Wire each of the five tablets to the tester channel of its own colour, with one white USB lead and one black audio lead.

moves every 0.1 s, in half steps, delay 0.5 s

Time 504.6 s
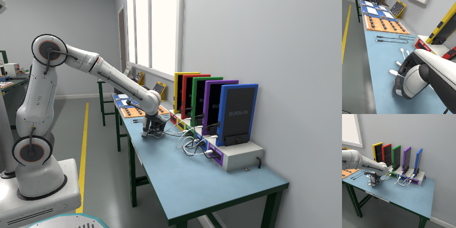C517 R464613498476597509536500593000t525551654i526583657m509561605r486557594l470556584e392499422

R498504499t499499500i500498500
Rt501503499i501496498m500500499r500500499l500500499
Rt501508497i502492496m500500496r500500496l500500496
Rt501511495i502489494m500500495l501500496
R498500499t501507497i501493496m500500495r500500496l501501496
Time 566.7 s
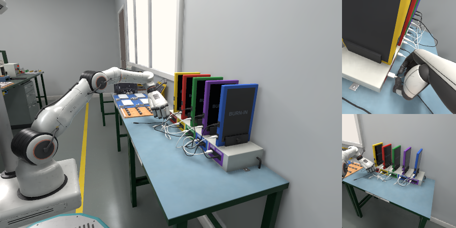C517 R489601543525595516536506407004t524548654i525585657m509562605r486557593l469556583e404531472

R481496523501466498500
R484496526501464498500
R486496527502464497500
R486496527502464497500
R489498526501464498500
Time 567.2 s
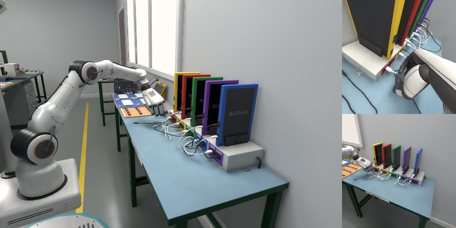C517 R483598546522595521559505419005t524547654i525586657m509562606r486557594l470556585e397520465

R490498527501464498500
R490500527504464498500
R490500527504464498500
R490500527504464498500
R490502527504464498500
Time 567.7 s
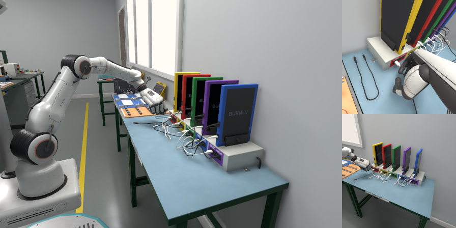C517 R478598554515595528582503444005t524547654i525586657m509562606r486557594l470556585e393515460

R492504526504464498500
R492506526504464498500
R492508526504464498500
R493512527504464498500
R495516524504464498500
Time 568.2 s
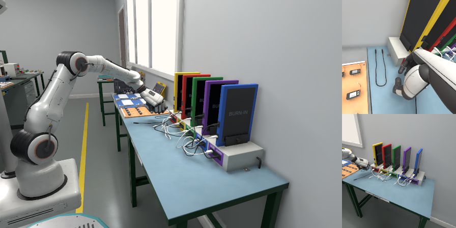C517 R475599563506594533597502475005t524547654i525586657m509562606r486557594l470556585e392512456

R496520519503466500500
R497526515503474500500
R498532510503484500500
R499534504503492500500
R500526500
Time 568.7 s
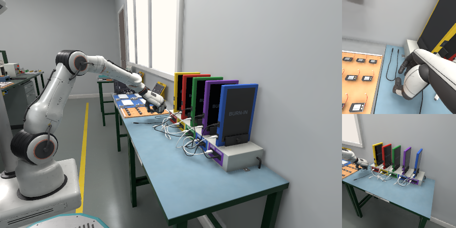C517 R472602571496594535600501509005t524547654i525586657m509562606r486557594l470556585e394512455

R498512499
hold
R500498497
hold
hold
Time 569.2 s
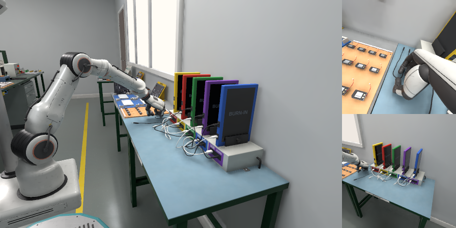C517 R471610575490593534596500526005t524547654i525586657m509562606r486557594l470556585e397514457

R500500497
R500504497
hold
R498500499t500503500i500497500
Rt500505500i500495500
Ri500495500
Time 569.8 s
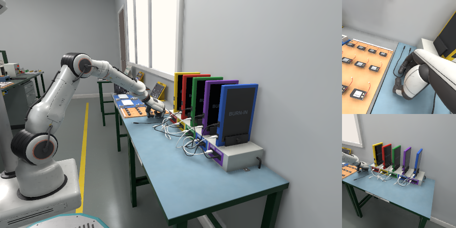C517 R471612575490593535597500526005t524547654i525586657m509562606r486557594l470556585e397514457

R501498498t500504500i501495500
Ri501494500
Rt500503500i501494500
Rt500503500i500494499
R500500497t500504500
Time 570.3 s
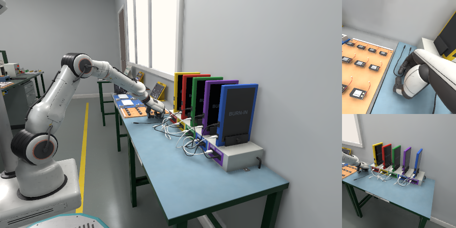C517 R471612575490593535596500526000t524552654i525582657m509562606r486557594l470556585e397514457

Rt500504500i500498500
Rt500500499i500499500
R498500499t500503498i501495498m500500498r500500499l500500499
Rt501507496i502491495m500499495r500500496l500500496
Rt502512494i503488493l501500496
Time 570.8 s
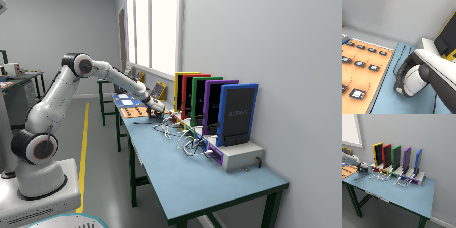C517 R471613575490593535596500526000t525557655i526575657m509562606r486557594l470556585e397514457

Rm500500495r500500496l501501496
Rm500500495r500500496l501501496
Rt498508496i497492495m500500496r500500496
Rt497505498i496495497m500500496r499501496l500501497
Rm500500496r499501496l500501497
R491496491t501506497i501493496m500500496r500501496l500501497
R479492485t501507496i502492495m500501496r500501496l500501497
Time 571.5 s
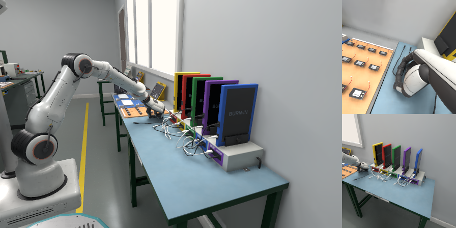C517 R471613575490593535597500526000t528557654i531573657m509561598r486557588l470557579e397514457

R462486478500502500500t501508496i502491495
R452482471t501505498i501494497m500502498r499502498l500501498
R451484468i501494496m500502498
R459486471500500500500t501507497i501492496r499502499
R474490482t501508496i502491495r500502499
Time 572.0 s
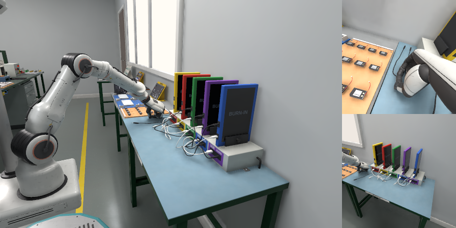C517 R470613574490593535597500526000t524557654i527574657m509561592r486558582l470558575e396513456

Rt501510495i502490494
R500500497499500502500i502491494
Rt501506497i501494496
hold
R498496499
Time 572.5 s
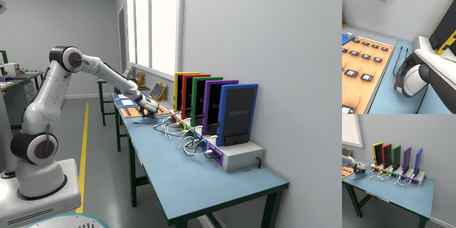C517 R459609567492593536597499525000t524557655i527573657m509564589r485560580l469559572e389507448

R490496493
R473496479
R454494461500498500500
R442494447
R438496435500498500500
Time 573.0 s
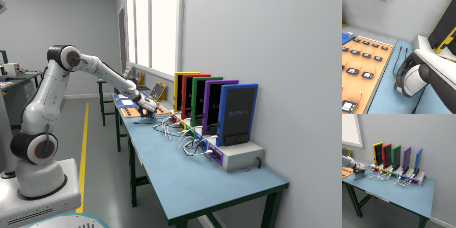C517 R458609567491593535597500525000t525557655i527573657m509564589r486561579l469559572e389507449

R440498429499496502500t501508496i501492495
R447500426t501509496i502491495
R456502427t501510495i502490494
R467504435497498500500t501511494i502489493
R479504451497496500500t501512494i502488492
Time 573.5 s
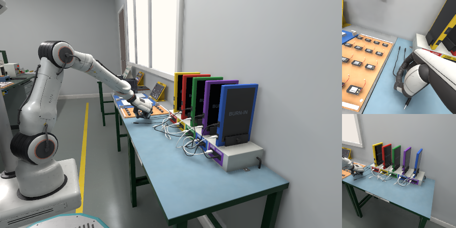C517 R446608556491593535597499526000t525557655i527573657m509564589r486561579l469559572e382501438

R486504468
Rt499511494i499489493
R499500494t499509496i493494496
Rt501509496i496492495
Rt503510495i502489493
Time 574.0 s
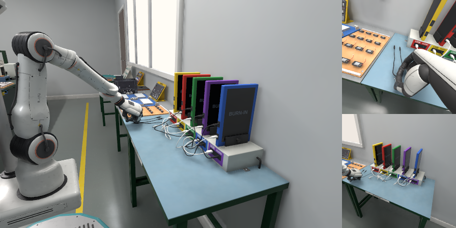C517 R436608540491593535596499528000t525557655i527573657m509564589r486561579l469559572e374497422

Rt503509495i502491494
Ri499491494m500500501l500500501
Rt502511495i498490494
Rt503510495
Rt502506496i501494495m500499502r500499502l501499501
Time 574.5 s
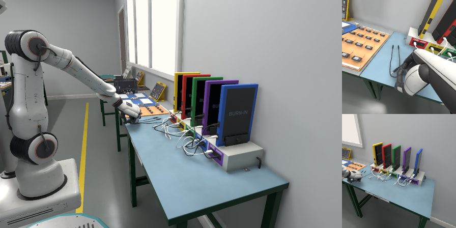C517 R435609537490593534596500528000t523559654i528573657m509564589r486561579l469559572e374496421

Rt502497499i500504498m500499507l500500504
Rt501487501i499514500m500498514r500495509l501497509
Rt500486502i498516501r500498508l501498506
Rt500490502i498511502m500500508r500499506
Rm500500503r500500503l501500502
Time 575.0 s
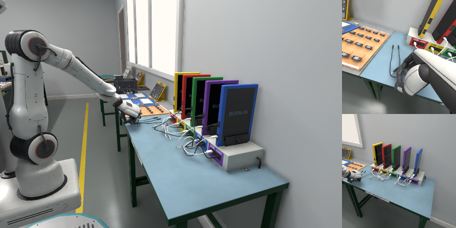C517 R435609537490593534596500528000t523559654i528573657m509564590r486561579l468559573e374496421

Ri499500500r500500503
Rt500501500r500500503l500500502
R503484500500504500500r500500503l500500502
R508464503500508500500
R519456511500516500500
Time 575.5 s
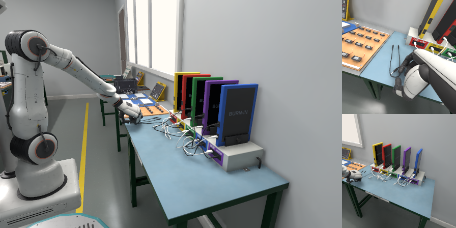C517 R435609537490593534596500528009t524545655i525589657m509562605r486558589l469556580e374496421

R533460519497526500500l501499501
R542474524496534499500
R546484528496536499500
R552490530496536499500
R552494530496536499500
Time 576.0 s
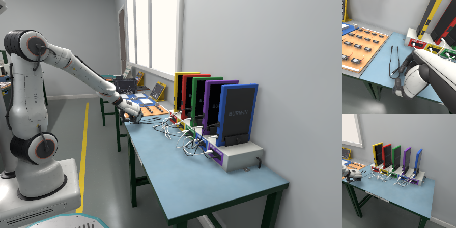C517 R436604538491593535597500524009t524545655i525589657m509562605r486557593l469556584e374496421

R552498530496536499500
R551500531496536499500t500501500
R552500530496536499500
R552500530497536500500
R552500530497534500500
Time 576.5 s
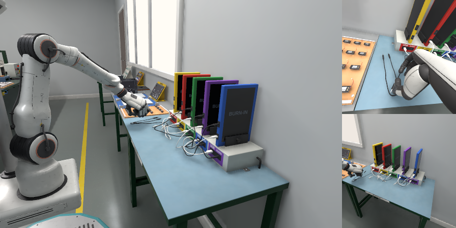C517 R451599546503595532599501489009t524545655i525589657m509562605r486557594l470555585e379500435

R551502529496534499500
R542508524497530500500
R529514518498524499500
R517508507500514500500
R506502502
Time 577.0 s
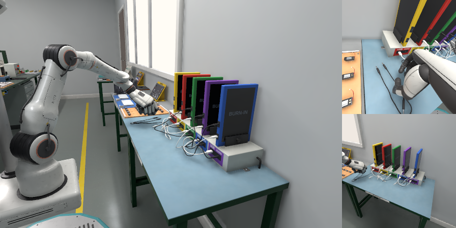C517 R465599554511596525590501456008t524546655i525589657m509562605r486557594l470555585e388510456

R501496498501500498500
hold
hold
R504508508
R511520522
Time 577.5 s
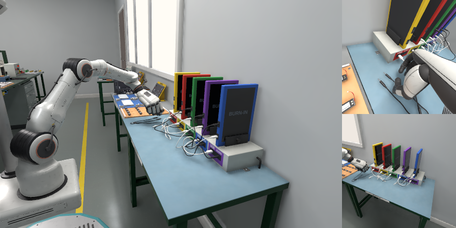C517 R473601558515597521580501440008t524546655i525589657m509562605r486557594l470555585e393520467

R512534521
R506540509
R500534500
R500522497
R500510497
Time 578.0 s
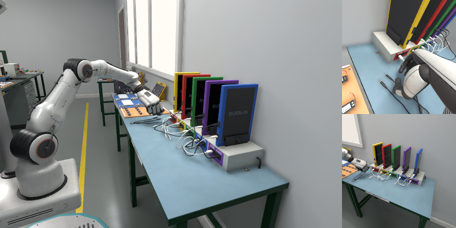C517 R474604561515597521580500440008t524546655i525589657m509562605r486557594l470555585e394523469

hold
hold
hold
R500500497
R500502497
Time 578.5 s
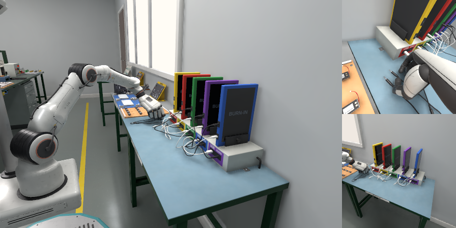C517 R475612562516597521580500441008t524546655i525589657m509562605r486557594l470555585e395525472

R500502497
R498502499
Rt500504500i500496500
hold
R500502497i501495500
Rt500503500i501495500
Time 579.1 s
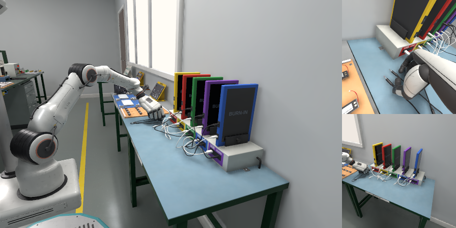C517 R475612562516596521580500441008t524546655i525589657m509562605r486557594l470555585e395525472

Ri501495500
R500502497i500495500
Rt500503500i500495500
Ri500495500
R500504497t500504500i501495500
Rt500504500i501495500
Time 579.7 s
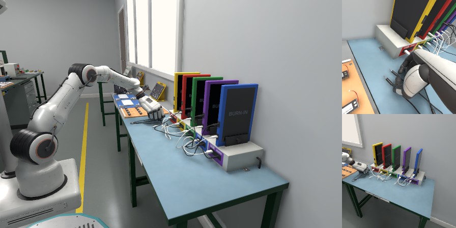C517 R475612562516596521580500441001t525550655i526583657m509562605r486557594l470555585e395525472

R500502497i500501500
Rt500501499i500498498
Rt500502499i500497498m500500497r500500498l500501498
Rt500502499i501495498m500500496r500500496l500501497
Rm500500496l501501497
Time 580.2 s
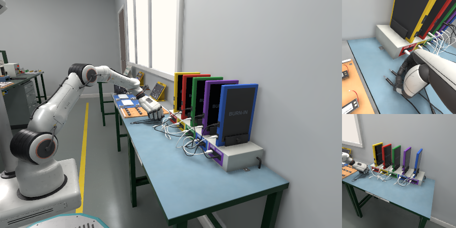C517 R475612562516596521580500441000t525554654i527577657m509562605r486557594l470555585e395525472

Rt500503499m500500496r500501497l501500497
Rt500504499i501495498m500500496r500501497l500500497
Rt500505498r500501497
R500498497i500494497m500500497r499501497l500501498
R500488497t500506497r499501497l501501498
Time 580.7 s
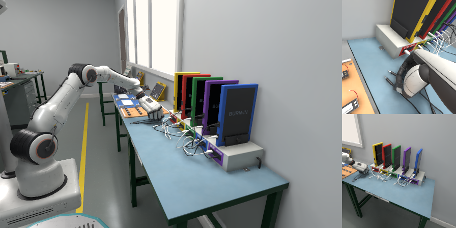C517 R475613562516596521580500441000t525554654i527575656m509562602r486557590l470556582e395525472

R501472496500504500500t500507497i501493496m500501497l501501498
R503454478503514502500t501507497m500501497r500501497l500501497
R505442455505524503500t501505498i501495498m500500496r500501496l500501497
R511448429507530505500t501506497i501494497m500500496l500501497
R516462411507534505500t501508496i502493496m500501496r500501497
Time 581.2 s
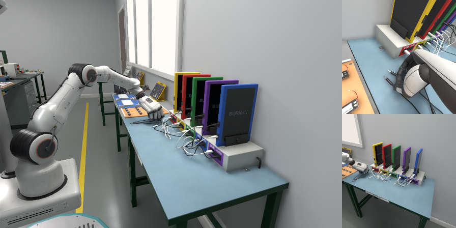C517 R475612562515597521580500441000t525555654i526575656m509562597r486558586l469557578e395525472

R523484401507536505500t501509496i502492496r500502498l500501498
R528500402507536505500t501510495i502491495
R538520419507534505500t501511494i501490494
R548532443506532502500
R546528473503524502500t501512495i502489494
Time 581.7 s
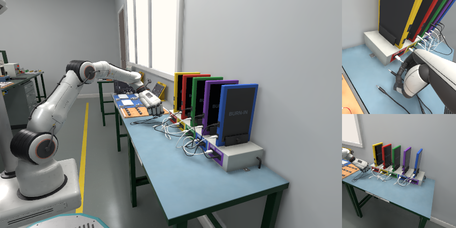C517 R477601551517596522568505427000t525555654i527574656m510563591r486560581l469559574e395519464

R540512496502514501500
R525500503
R509500501500502500500
R501498498t502510495i500491495m500500499r499500499
Rt501506497i499494497
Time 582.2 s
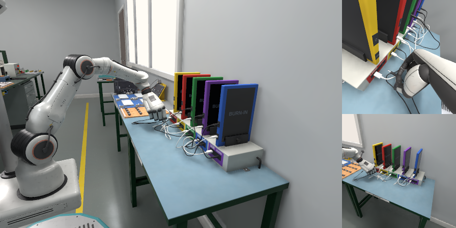C517 R487604531522595523542513410000t524555654i527574656m510564589r486561580l468560572e401517460

R500496497501500498500t501505497i499495497
R500498497
R504504498500502500500
R508510496498506499500
R510510497
